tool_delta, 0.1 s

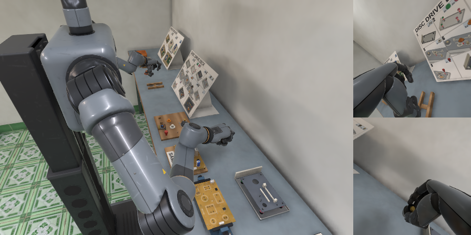R 200 593 638, 36 89 28, 82 -44 35, 19, tips 17 29 123, 25 64 124, 6 65 125, -14 43 56. L -146 564 1274, 11 94 32, -53 33 -78, 20, tips 17 -21 108, 26 -71 109, 6 -44 74, -13 -40 66. Base. Camera 714, 0 60 80, 100 0 0

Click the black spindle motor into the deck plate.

R446513499500497507485t502519494i499492498m500489496r500500501 L500500500500500500501t500500500m500500500r500500500 B500500500
